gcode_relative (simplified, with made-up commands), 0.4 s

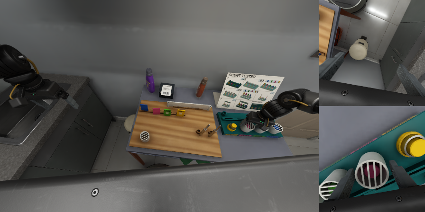R 368 -604 71, 0 0 -100, 41 91 0, 71. L 415 395 337, 0 0 -100, 4 100 0, 110. Base. Camera 122 -5 712, 57 -4 -82, -8 -100 0

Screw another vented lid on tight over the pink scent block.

T1 G91 G1 X0.4 Y0.6 Z0.7 A0.1 B-0.1 C51.4 S71.0
